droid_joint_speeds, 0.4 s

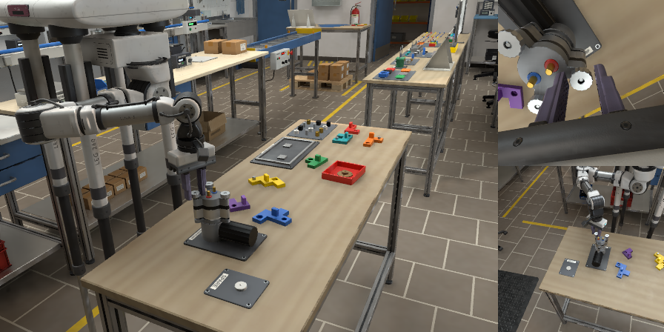R joints 89 91 -84 134 95 -94 -125, 557 -131 146, -1 -1 -100, -18 -98 1, 31. Torso joints 673. Base. Camera 1315 -788 628, -60 70 -39, 76 64 -4

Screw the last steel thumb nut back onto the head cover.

[0.00, -0.07, 0.00, 0.01, -0.06, -0.04, -0.87, 0.82, 0.009, 0.000, 0.000, 0.000]
